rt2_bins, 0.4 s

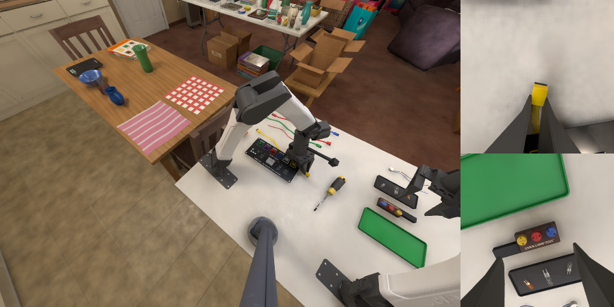R 397 -295 917, -4 2 -100, 1 100 2, 75. L 323 12 814, -7 -34 -94, -97 23 -1, 13. Camera -112 48 1430, 37 37 -85, 70 -71 0

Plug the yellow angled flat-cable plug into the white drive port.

0 128 128 128 128 128 128 0 125 124 128 129 130 128 245
